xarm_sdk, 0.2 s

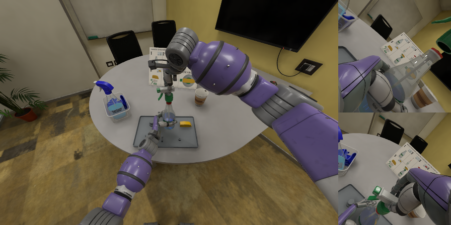R 572 1 289, 0 0 -100, 98 19 0, 13, tips 15 32 124, 23 60 126, 6 61 125, -10 42 56. L 577 -6 84, 55 -82 -14, -83 -56 0, 85, tips 15 1 124, 21 -99 126, 4 -100 125, -13 -100 122. Base. Head 0 48. Camera 154 0 590, 67 0 -74, 0 -100 0
right.set_servo_cartesian([571.8, 1.2, 288.8, -179.9, 0.1, 100.9])
right.set_gripper_position(114)
right.move_thumb(15.2, 32.5, 124.4)
right.move_index(23.3, 59.9, 125.6)
right.move_middle(6.3, 60.9, 125.0)
right.move_ring(-9.9, 42.0, 55.8)
left.set_servo_cartesian([577.2, -5.5, 84.2, 179.3, -82.0, -55.3])
left.set_gripper_position(756)
left.move_thumb(15.2, 1.0, 124.3)
left.move_index(20.6, -99.1, 126.3)
left.move_middle(3.9, -99.7, 125.3)
left.move_ring(-12.7, -100.0, 121.5)
base.move(0.0, 0.0, 0.0)
head.move(0.0, 48.0)

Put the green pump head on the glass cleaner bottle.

right.set_servo_cartesian([571.7, 1.0, 288.9, -179.9, 0.1, 100.9])
right.set_gripper_position(2)
right.move_thumb(16.9, 50.1, 118.7)
right.move_index(21.6, 49.7, 121.9)
right.move_middle(6.2, 53.8, 122.1)
right.move_ring(-9.9, 42.1, 55.7)
left.set_servo_cartesian([577.0, -5.9, 84.2, 179.4, -82.1, -55.4])
left.set_gripper_position(711)
left.move_thumb(15.2, -4.4, 124.3)
left.move_index(20.7, -104.2, 125.2)
left.move_middle(3.9, -94.7, 125.3)
left.move_ring(-12.7, -95.0, 121.6)
base.move(-0.1, 0.1, 0.0)
